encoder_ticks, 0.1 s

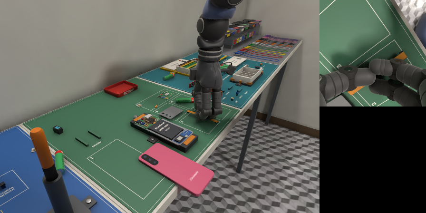R joints 131 27 -127 116 -61 26 7, 684 -126 12, 0 0 -100, -97 24 0, 0, tips 0 -8 157, 15 4 158, -15 5 159. Torso joints 462. Base. Camera 246 230 349, 79 -38 -49, -43 -90 1
3543,2361,601,3364,1355,2340,2127,0,0,-8,157,15,4,158,-15,5,159,462,0,0,2048

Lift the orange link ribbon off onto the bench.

3537,2360,599,3365,1356,2333,2130,0,0,-3,154,15,2,157,-15,2,157,462,0,0,2048
